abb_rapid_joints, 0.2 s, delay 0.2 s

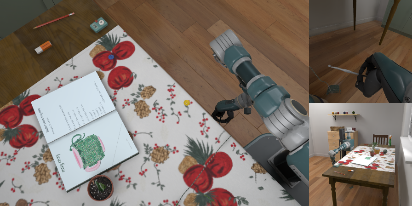R joints -50 77 -62 112 111 78 19, 53 -355 347, 42 29 -86, 56 -83 0, 0, tips 18 36 106, 19 52 108, 7 44 67, -10 41 60, -21 40 54. Torso joints 339. Camera 521 -145 1669, -19 -33 -92, -81 58 -4
MoveAbsJ [-50.3,76.6,-61.8,112.0,110.7,77.8,19.3], vmax, fine, tool0;
g_MoveTo 0.0;
Set_thumb [17.7,36.4,106.3];
Set_index [19.0,51.7,108.2];
Set_middle [6.8,44.0,67.1];
Set_ring [-9.5,41.2,59.8];
Set_little [-21.1,40.2,53.8];
Set_torso [338.6];

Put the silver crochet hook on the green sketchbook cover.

MoveAbsJ [-49.4,75.7,-62.3,110.8,110.6,77.2,19.3], vmax, fine, tool0;
Set_thumb [17.8,37.8,104.7];
Set_index [19.1,49.0,106.6];
Set_middle [6.7,44.0,67.6];
Set_ring [-9.7,41.4,59.7];
Set_little [-20.7,40.2,53.7];
Set_torso [380.8];
